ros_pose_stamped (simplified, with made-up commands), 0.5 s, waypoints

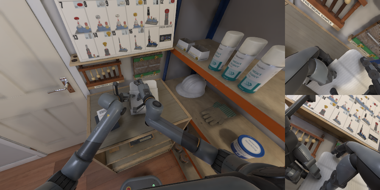R 602 -34 186, 65 26 -71, 74 0 68, 96, tips 16 -9 123, 29 103 124, 6 103 125, -13 40 67. L 601 -2 147, 29 -88 -38, -67 -47 57, 1, tips 16 -42 121, 25 -60 123, 6 -59 124, -14 -43 57. Base. Head -7 47. Camera 129 -10 653, 68 -8 -73, -12 -99 0
right_pose: {position: {x: 0.6022, y: -0.0344, z: 0.1863}, orientation: {x: 0.619, y: 0.686, z: 0.343, w: 0.167}}
right_gripper: {position: 0.0956}
right_thumb: {thumb_x: 0.0165, thumb_y: -0.0092, thumb_z: 0.1228}
right_index: {index_x: 0.0287, index_y: 0.1028, index_z: 0.1243}
right_middle: {middle_x: 0.0056, middle_y: 0.1030, middle_z: 0.1246}
right_ring: {ring_x: -0.0131, ring_y: 0.0403, ring_z: 0.0668}
left_pose: {position: {x: 0.6009, y: -0.0024, z: 0.1469}, orientation: {x: 0.794, y: -0.238, z: 0.321, w: 0.458}}
left_gripper: {position: 0.0007}
left_thumb: {thumb_x: 0.0164, thumb_y: -0.0421, thumb_z: 0.1212}
left_index: {index_x: 0.0247, index_y: -0.0596, index_z: 0.1230}
left_middle: {middle_x: 0.0056, middle_y: -0.0591, middle_z: 0.1237}
left_ring: {ring_x: -0.0136, ring_y: -0.0432, ring_z: 0.0565}
base: {forward: 0.0000, left: 0.0000, turn_left: 0.000}
head: {pan: -0.121, tilt: 0.819}

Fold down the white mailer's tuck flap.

right_pose: {position: {x: 0.6165, y: -0.0384, z: 0.1716}, orientation: {x: 0.614, y: 0.689, z: 0.346, w: 0.169}}
right_gripper: {position: 0.0960}
right_thumb: {thumb_x: 0.0166, thumb_y: -0.0093, thumb_z: 0.1228}
right_index: {index_x: 0.0291, index_y: 0.1028, index_z: 0.1243}
right_middle: {middle_x: 0.0056, middle_y: 0.1035, middle_z: 0.1243}
right_ring: {ring_x: -0.0133, ring_y: 0.0402, ring_z: 0.0669}
left_pose: {position: {x: 0.6008, y: -0.0026, z: 0.1456}, orientation: {x: 0.795, y: -0.238, z: 0.322, w: 0.455}}
left_gripper: {position: 0.0000}
left_thumb: {thumb_x: 0.0157, thumb_y: -0.0573, thumb_z: 0.1151}
left_index: {index_x: 0.0237, index_y: -0.0469, index_z: 0.1172}
left_middle: {middle_x: 0.0056, middle_y: -0.0445, middle_z: 0.1150}
left_ring: {ring_x: -0.0135, ring_y: -0.0433, ring_z: 0.0565}
